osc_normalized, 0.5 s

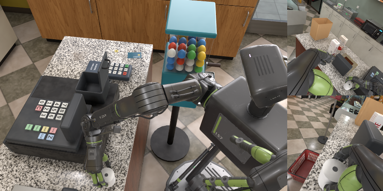R 515 -212 86, -10 35 -93, 73 66 18, 54, tips 15 12 125, 24 81 125, 6 80 125, -10 40 61, -21 40 55. L 339 80 533, 19 -80 -57, -95 -29 9, 96, tips 15 12 123, 21 -106 124, 4 -106 125, -13 -107 122, -28 -104 102. Camera 595 151 1019, -36 -51 -78, -81 59 0

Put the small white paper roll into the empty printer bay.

[-0.086, -0.280, 0.638, -0.122, 0.255, 0.050, 0.18, 0.000, 0.000, 0.000, 0.000, 0.000, 0.000, 0.000, 0.000, 0.000, 0.001, 0.006, -0.018, -0.005, 0.004, -0.024, -0.003, 0.001, 0.001, 0.000, 0.000, 0.000, -1.00, 0.000, 0.000, 0.000, 0.000, 0.000, 0.000, 0.000, 0.000, 0.000, 0.000, 0.000, 0.000, 0.000, 0.000, 0.000]
